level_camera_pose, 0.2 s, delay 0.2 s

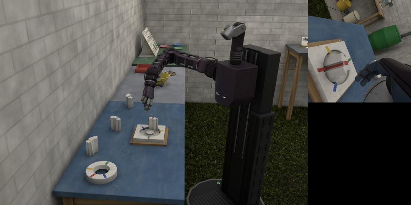R -44 670 1533, -36 93 -8, 16 -3 -99, 44, tips 13 11 104, 20 68 106, 5 68 105, -8 34 55, -18 33 50. Base. Camera 807, 0 39 92, 100 0 0
R489667633464593492516497401044t500500500i500500500m500500500r500500500l500500500 B500500500

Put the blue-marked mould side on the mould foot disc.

R483668633463593495506497400044r500500499
